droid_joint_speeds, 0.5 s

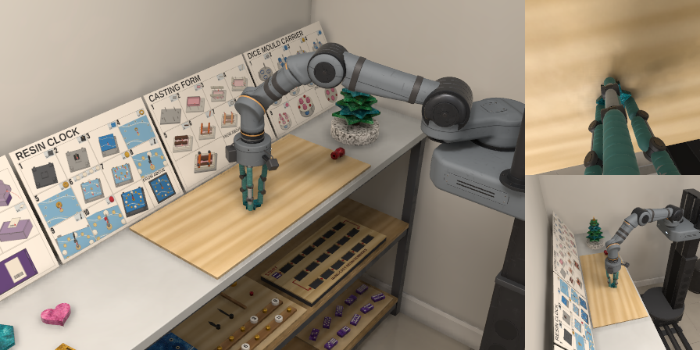R joints -55 36 72 61 -14 54 -24, 601 291 26, 0 0 -100, 49 -87 0, 32. Torso joints 901. Base. Camera -409 1508 1075, 53 -67 -52, -78 -63 1

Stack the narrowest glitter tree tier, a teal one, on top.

[0.02, 0.19, -0.38, 0.36, 0.00, 0.03, -0.28, 0.80, 0.000, 0.000, 0.000, 0.000]
